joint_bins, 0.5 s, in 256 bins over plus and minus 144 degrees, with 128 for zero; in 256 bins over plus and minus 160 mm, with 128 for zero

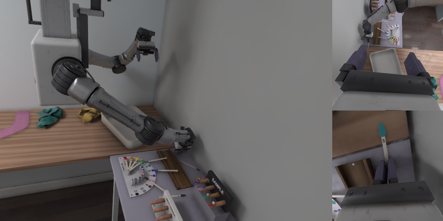R joints 59 25 -84 51 99 -55 -70, 622 -170 819, 3 45 -89, 100 -8 0, 7. L joints 63 30 -30 114 -78 89 -19, 453 83 1306, -4 -80 -60, -100 8 -4, 94. Torso joints 435. Base. Camera 49 -1103 1614, 39 81 -45, 92 -36 14

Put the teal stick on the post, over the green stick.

131 137 125 145 124 131 144 0 128 128 128 128 128 128 128 255 129 128 128 128
